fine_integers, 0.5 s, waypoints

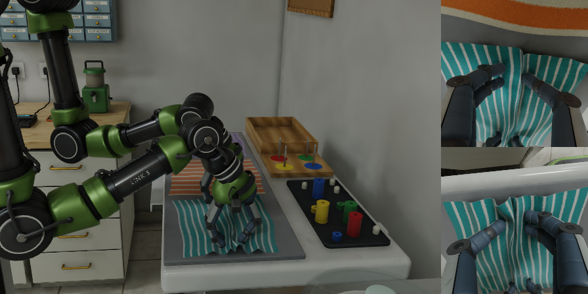R 480 -106 28, -2 1 -100, -100 0 2, 26, tips 0 -22 144, 12 21 146, -12 21 146. L 482 68 28, -2 0 -100, 100 0 -2, 24, tips 0 20 144, 12 -21 146, -12 -21 146. Base. Camera 356 -886 513, 12 93 -34, 99 -12 2
48036,-10552,2776,22158,-22170,-237,2585,0,-2174,14419,1152,2116,14559,-1152,2128,14574,48176,6771,2798,-22088,-22113,178,2418,0,2002,14389,1151,-2104,14592,-1152,-2147,14594,0,0,0

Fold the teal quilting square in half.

48043,-10649,2567,22050,-22074,-348,1273,0,-922,14009,1151,1217,14278,-1151,1174,14278,48267,6762,2547,-22037,-22060,278,1780,0,1314,14232,1151,-1588,14440,-1152,-1575,14443,6,-3,0
